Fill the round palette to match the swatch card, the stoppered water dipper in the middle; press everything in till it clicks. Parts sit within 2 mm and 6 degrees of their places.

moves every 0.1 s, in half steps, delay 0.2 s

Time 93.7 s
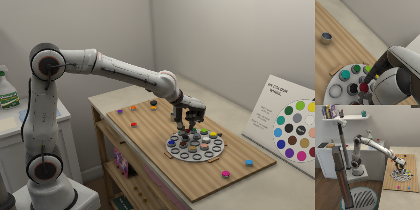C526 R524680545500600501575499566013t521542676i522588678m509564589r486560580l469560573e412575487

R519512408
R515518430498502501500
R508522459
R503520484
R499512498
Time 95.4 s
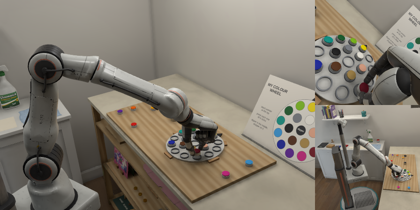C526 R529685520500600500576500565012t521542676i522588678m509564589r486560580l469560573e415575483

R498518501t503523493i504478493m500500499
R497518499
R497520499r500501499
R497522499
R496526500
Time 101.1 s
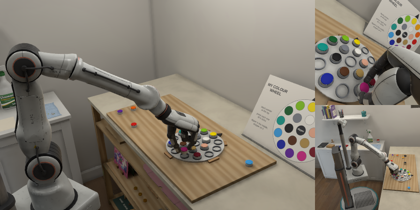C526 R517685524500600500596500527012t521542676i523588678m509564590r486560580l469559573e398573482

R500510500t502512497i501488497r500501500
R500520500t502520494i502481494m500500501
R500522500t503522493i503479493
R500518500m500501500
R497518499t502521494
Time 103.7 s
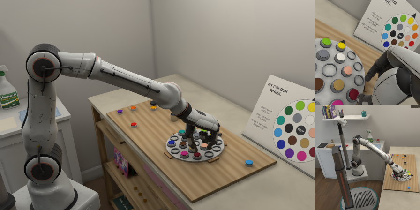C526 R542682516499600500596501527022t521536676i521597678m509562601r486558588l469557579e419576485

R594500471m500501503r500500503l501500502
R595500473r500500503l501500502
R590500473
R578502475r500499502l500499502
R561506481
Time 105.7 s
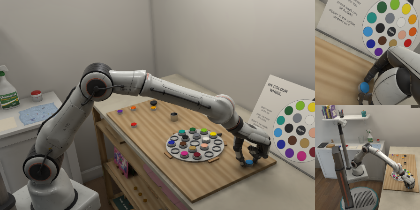C526 R577692506500600500596500527012t521542676i522590677m509562602r486557591l470556582e449593485

R496482501t501508498i501492498r500500496l501501497
R491466503t501509498m500500496r500501496l500501497
R481452511m500500496r500501496l500500497
R456456531m500500496r499501496l500501497
R431470549m500500496r499501496l500501497
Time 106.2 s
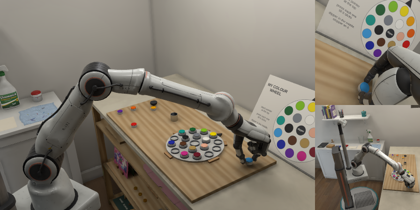C526 R576687507500600500596500527011t521543676i522589677m510562596r486558585l470558577e446590485

R417484559m500501496
R417494559500502500500r500502498l500501498
R417500559
R417500559m499501499r500502498
R417498559
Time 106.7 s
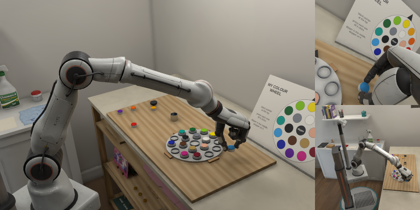C526 R556682522501600500597499526012t521543676i522589677m510563590r486560580l469559573e429581488

R415498559
R419498558499502503500
R417500559
R419500558501500504500
R419500558501500504500
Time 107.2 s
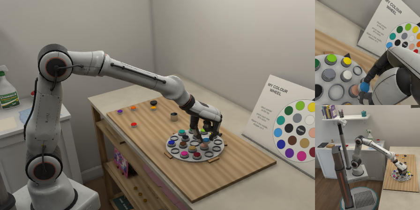C526 R536682537501600499597499525012t521543676i522589677m509564589r486560579l469559572e414576489

R419500558
R419502558
R429504550501500502500
R444508540
R468512523
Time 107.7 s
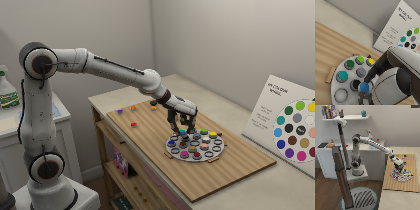C526 R514682553501600500597499524012t521543676i522589677m509564589r486560579l469559572e404574488

R486514509
R496510501
hold
hold
hold
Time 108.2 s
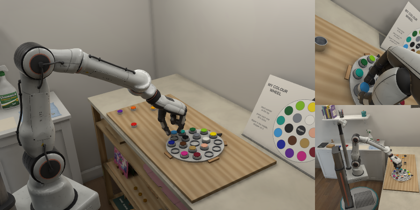C526 R508685557500600500597500524012t521543676i522589677m509564589r486560579l469559572e403574489

hold
hold
R501498497
R501498497500502500500
hold
hold
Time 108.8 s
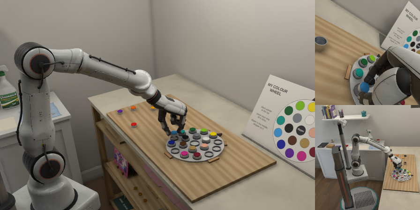C526 R508685557500600500597500524012t521543676i522589677m509564589r486560579l469559572e403574489

R498510501t501511497i501489497m500500501r499501500
R498520501t502518495i503482495l500500501
R498522501t502521494i503480494
R500518500
R499518498t502521494i503479493l501500500
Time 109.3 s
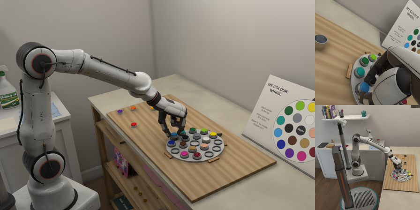C526 R508688558500600500597500523011t521544676i522589678m509564589r485561580l469560573e405574490

R497518497
R497522497
R497526497
hold
R497524497
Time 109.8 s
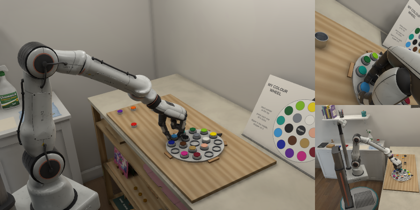C526 R508690558501600501597499523011t521544676i522588677m509564589r485561580l469560573e406574490

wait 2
R499512496t501511497i501490497
R499500498t499500500i500499500l500500501
R499498498t500499500i500501500l500500501
R499496498t500498500i500501500l501500500
R499492498t500498500i500502500l501500500
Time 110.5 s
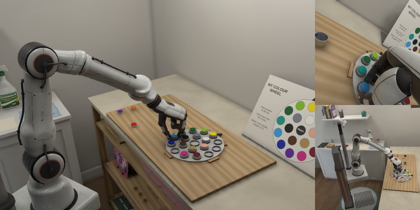C526 R508690558500600500597500523013t521542676i522590677m509564590r485561580l469560573e405574490

R499486498500498500500
R493472503500494500500
R483460511500492500500t500498500i500502500m500499503r500499502l500499502
R455468534500488500500t501496500i500504500m500498507r501497505l501498505
R427484555500484500500m500499505r501495506l501497507
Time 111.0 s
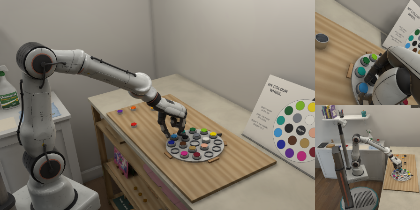C526 R507685558500600500597500526016t521540676i522592678m509564590r485561580l469560573e402573488

R413496564500482500500t501497500i500503500m500499510r500498508l501499505
R410498568501482502500i499501500l500500504
R410500568501482502500m500500507r500501505l500500502
R408500568501480502500i499500500m500500503r500500503l500500502
R408502568501480504500m500501503r500500503l501500502
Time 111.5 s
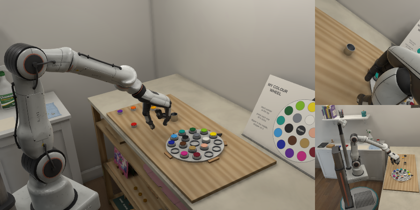C526 R487682574501600500592499540022t521536676i522597678m509561602r486557590l469557581e397573485

R413504564501482504500l501500502
R423506557501484504500r500500502l501499501
R440508544501486504500l500499501
R463512527501490504500
R485514512l501499501
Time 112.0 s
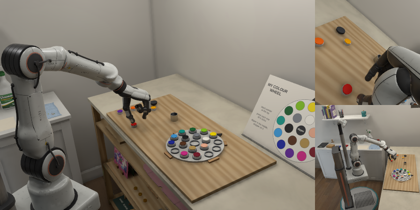C526 R463683592501600499583500556022t521536676i521597678m509562605r486557594l470556584e396573487

R497510503
hold
R499500498
hold
R499502498
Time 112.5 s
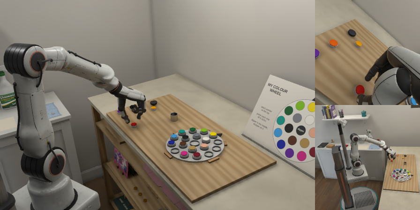C526 R461685594500600500582500557022t521536676i521597678m509562605r486557594l470555585e397573488

R501516497
R501528497t500502500i500498500
R501530497t500507500i500493500
R499520498t500510500i501489500
Rt500501500i500499500r500500499
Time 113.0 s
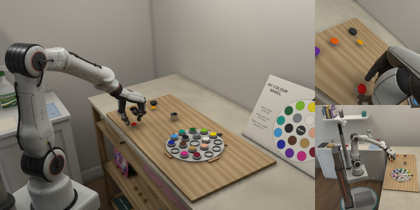C526 R461690594500600500582501557019t522538676i521595678m509562605r486557594l470555585e398573491

Rt500504499i500496499m500500497r500500497l500500498
Rt501508498i501493498m500499495r500500496l501500496
Rt501509498i501491498m500500495r500500496
R502492499m500500495r500500496l501501496
R503482497t500508498i501492498m500500496r500500496l501501496
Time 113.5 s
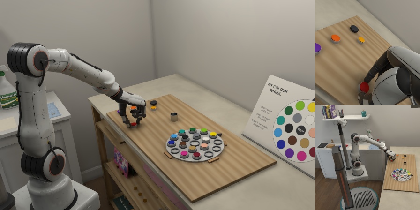C526 R461692594500600500582500557011t522543676i522590678m509562601r486557590l470556581e398573491

R509464490500506500500m500500496r500500496
R519452482500512500500m500500496r500501496l500501497
R545458460500518500500m500500496r500501496l500501497
R569476438500524500500m500500496r499501496l500501497
R582488429500526500500m500500496r499501496l500501497
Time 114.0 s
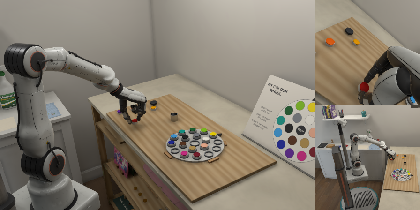C526 R466683590500600500586500550011t522543676i522590678m510562594r487557584l470557576e396573486

R584496428499524498500
R585500425499524498500m500501497r500502498l500501498
R583500426497524499500
R584500428497524499500
R582500429499526496500m500501500r499502499
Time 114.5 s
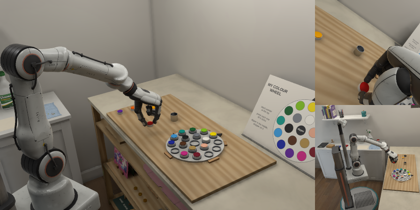C526 R486682572499600501595501531012t522543676i522590678m510563590r486559580l469559573e397573485

R582500427499526496500
R582498427497524499500
R582498429497524499500
R582500429497526497500
R582500429497526497500
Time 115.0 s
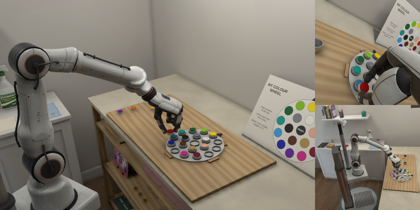C526 R509682552498600501600502508012t522543676i522590678m510564589r485561579l469559572e402573488

R584498428499524496500
R584498428499524496500
R579500430499524496500
R569506438497524497500
R556510451497520497500
